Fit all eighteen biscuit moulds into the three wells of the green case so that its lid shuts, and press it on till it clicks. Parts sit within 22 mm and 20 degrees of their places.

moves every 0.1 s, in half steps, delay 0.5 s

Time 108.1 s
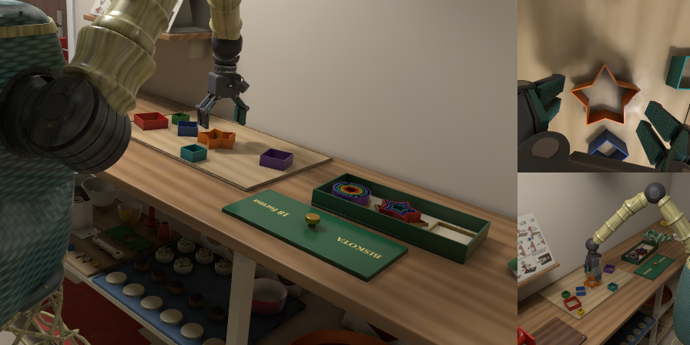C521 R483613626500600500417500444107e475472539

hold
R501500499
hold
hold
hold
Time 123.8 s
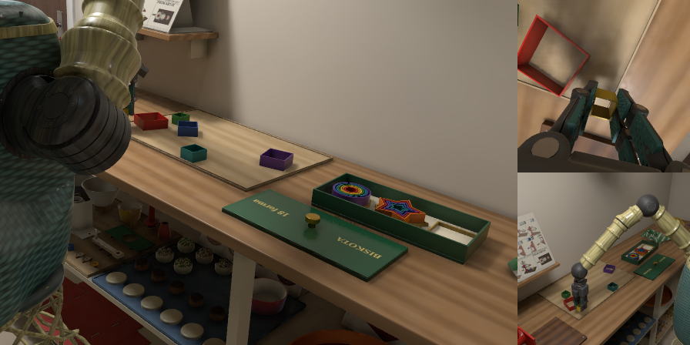C521 R409612642500600501442500419029e442478554

R595494438e560472452
R593496440e557476452
R593496440e558478450
R593496440e558480448
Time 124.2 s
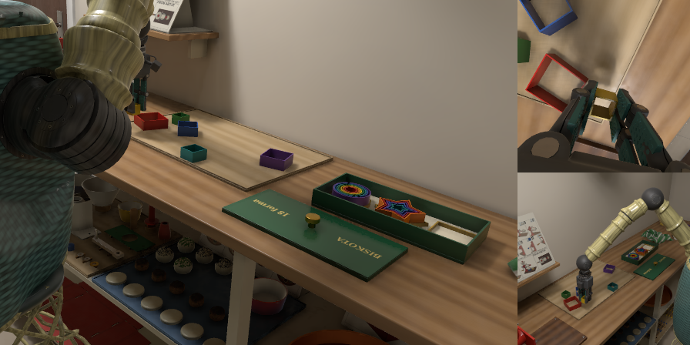C521 R423607632499600501442500419029e454470544

R595496438e557482446
R593496440e557486446
R593496440499502499500e555486445
R593496442e555490445
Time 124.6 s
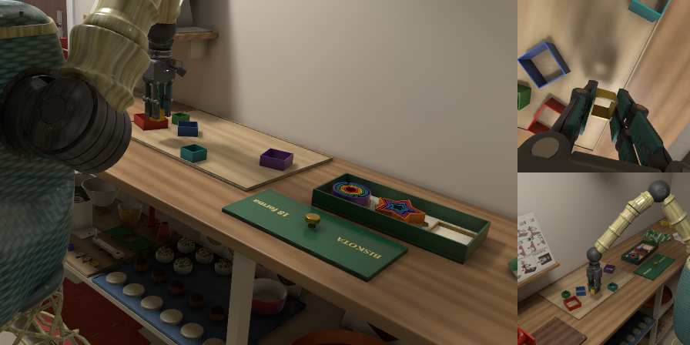C521 R441606621500600501442500419029e464466536

R592498441e552492445
R593498440e552494442
R595498441e551496441
R596500439e549500439
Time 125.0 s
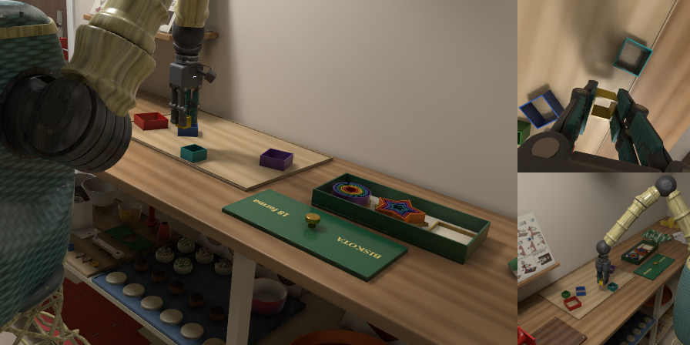C521 R461605608500600501442500419029e477462524

R595500441e548500438
R593500440e548502438
R593498440e546504437
R595498441e544506437
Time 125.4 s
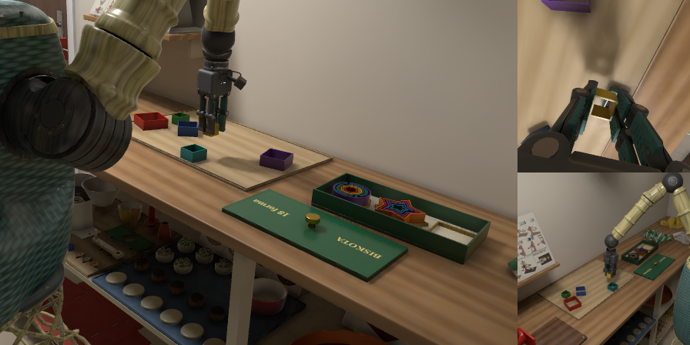C521 R484604593500600500441500419029e493460508

R595500441e541508437
R595498441e539510435
R595498441e538512437
R595498441e537514435
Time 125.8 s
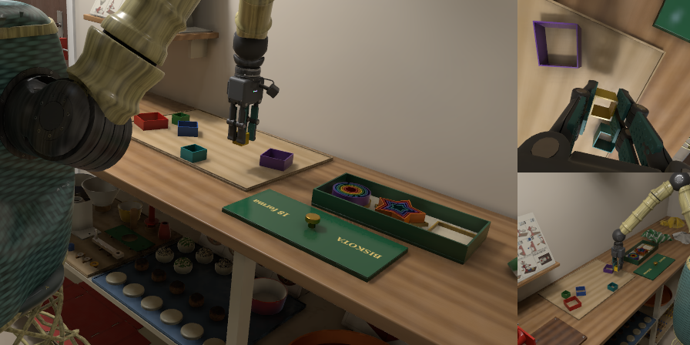C521 R504605580499600501441500419029e504461493

R595500441499502499500e535518437
R595500441e531518438
R595500441e530520440
R593498442e528520441
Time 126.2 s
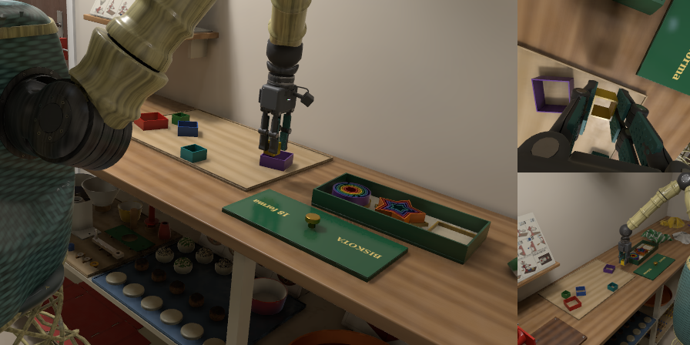C521 R524604567499600501442500419029e514464478

R595500441e527522443
R595500441e525524447
R596502439e524526448
R595500441e524526451
